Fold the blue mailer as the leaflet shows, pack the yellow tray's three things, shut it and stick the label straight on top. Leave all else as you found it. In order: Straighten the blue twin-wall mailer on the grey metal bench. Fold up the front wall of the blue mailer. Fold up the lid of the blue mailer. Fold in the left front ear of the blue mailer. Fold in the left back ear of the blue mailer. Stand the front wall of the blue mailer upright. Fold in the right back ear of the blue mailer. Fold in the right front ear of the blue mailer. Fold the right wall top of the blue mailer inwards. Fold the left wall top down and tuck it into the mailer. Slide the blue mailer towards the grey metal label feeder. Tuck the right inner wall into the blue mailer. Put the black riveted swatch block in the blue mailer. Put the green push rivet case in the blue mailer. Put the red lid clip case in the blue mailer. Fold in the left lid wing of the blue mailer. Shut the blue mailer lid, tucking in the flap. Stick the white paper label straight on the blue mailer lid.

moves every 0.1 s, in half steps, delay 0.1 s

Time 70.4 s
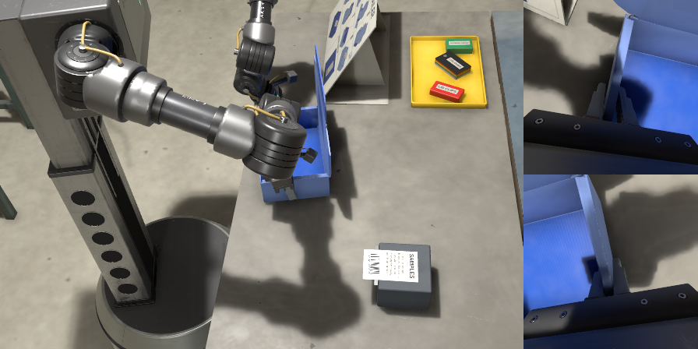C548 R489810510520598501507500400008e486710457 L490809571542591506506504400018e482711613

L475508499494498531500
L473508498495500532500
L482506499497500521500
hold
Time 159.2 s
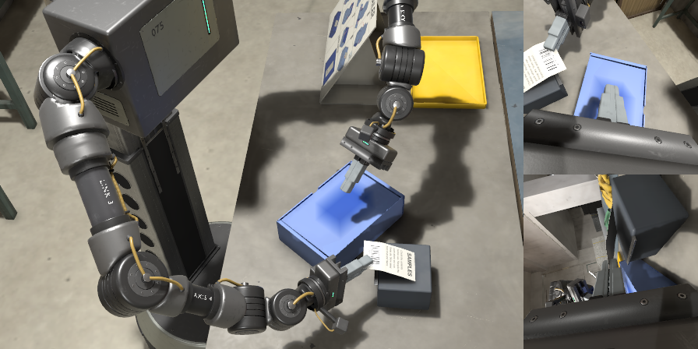C548 R529784442581514557488599492000e421733401 L519773479448570452432500573000e556698571

hold
hold
hold
R494500519500508500500
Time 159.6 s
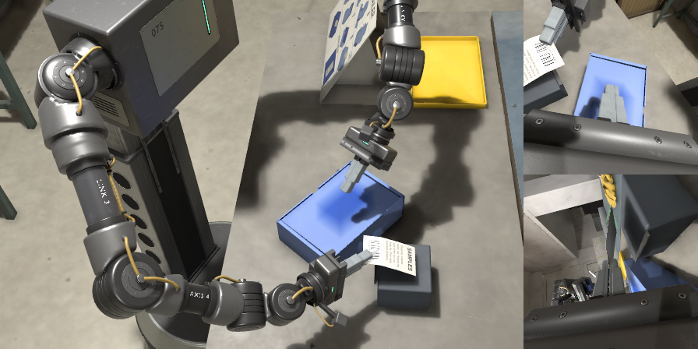C548 R529781442581514557488599492000e420731399 L519773479448570452432500573000e556698571

R484498539500516500500
R472498569500528500500
R463496585499536497500
R457496600501540498500e468560532
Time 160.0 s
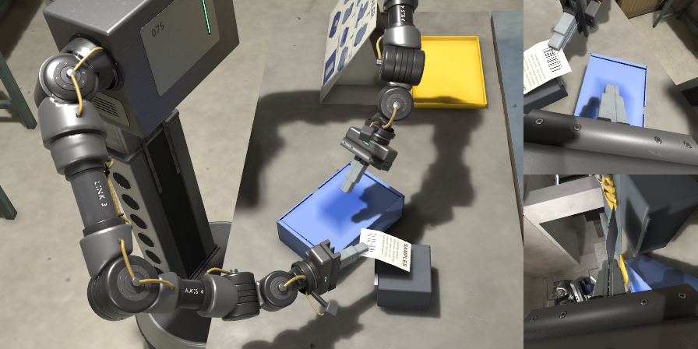C548 R526781448586515549487599493000e417733400 L519773479448570452432500573000e556698571

R456494597500542500500
R457496595500542500500
R457498595500542500500
R455498599501542498500
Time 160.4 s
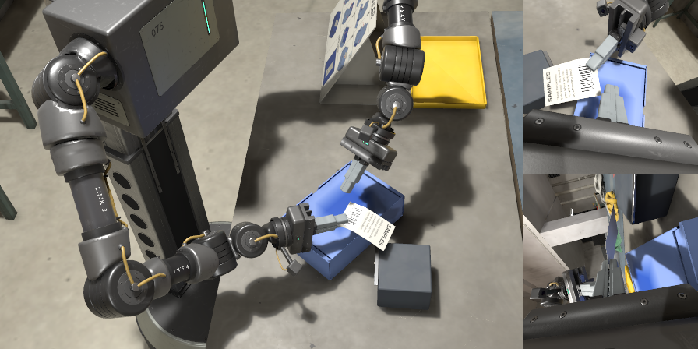C548 R518780467596514524486599496000e411747408 L519773479448570452432500573000e556698571

R455500594500540500500e486610649 L500502500
R463516576500534500500e487588640 L502516497
R474532554500526500500e488560613 L505536491
R486546529 L509564484501500498500
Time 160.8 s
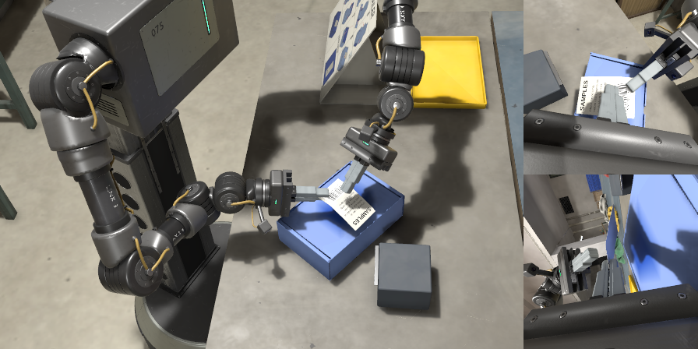C548 R509780485599515499485599500000e408767433 L519774479448570452432500573000e556699571

R492550514 L511580481
R494546506 L510576483
R491538508 L507562488
R493520508 L505542496
